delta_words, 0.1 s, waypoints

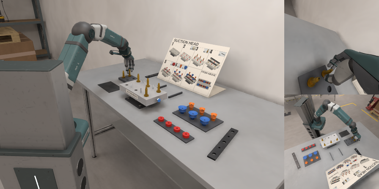R -91 453 1344, 0 100 0, 40 0 91, 24, tips 15 27 124, 24 66 125, 7 66 125. Base. Camera 511, 0 43 90, 100 1 0

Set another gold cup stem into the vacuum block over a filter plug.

R down 7 tipaway 0 open 1t500500500i500501500m500500500 B501500499
